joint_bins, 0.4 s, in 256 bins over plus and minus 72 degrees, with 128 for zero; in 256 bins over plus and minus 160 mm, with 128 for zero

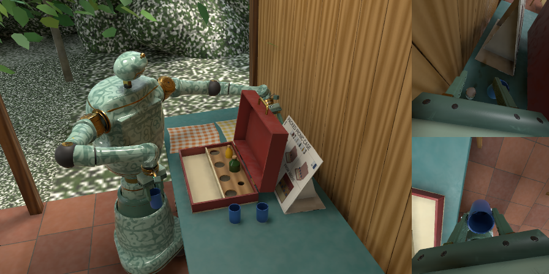R joints 118 55 -114 114 -111 94 -138, 450 -263 177, 1 0 -100, -25 -97 0, 51. L joints 54 66 -39 50 137 -72 -49, 578 577 134, 65 -40 -65, -52 -85 0, 57. Torso joints 305. Base. Camera 1370 -1045 1155, -54 67 -52, 80 60 -6

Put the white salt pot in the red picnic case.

128 128 128 128 128 128 128 95 130 134 115 142 103 140 162 133 128 128 128 128
